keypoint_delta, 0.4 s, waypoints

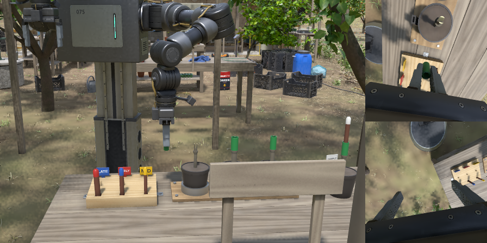R -494 102 1439, 0 100 0, 99 0 -13, 110. L -52 402 1237, 0 100 0, 8 0 -100, 17. Base. Camera 588, 0 26 97, 100 0 0

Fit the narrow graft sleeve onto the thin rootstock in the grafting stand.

R500500500501500500501500500 L583470503501499505502499496 B500500500
